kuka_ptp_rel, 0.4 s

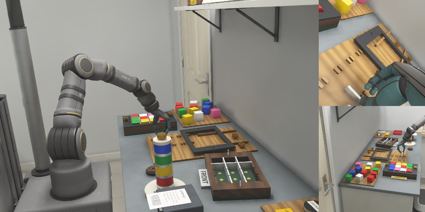R joints -80 34 -37 95 1 41 50, 400 346 980, -20 0 -98, 98 -1 -20, 13, tips 13 27 104, 18 52 106, 4 52 105. Torso joints 594. Base. Camera 221 -982 1493, 13 95 -28, 99 -16 -7

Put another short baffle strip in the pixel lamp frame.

PTP_REL {A1 0.12, A2 -0.09, A3 0.04, A4 0.03, A5 -0.05, A6 0.01, A7 -0.08}
GRIP(13.3)
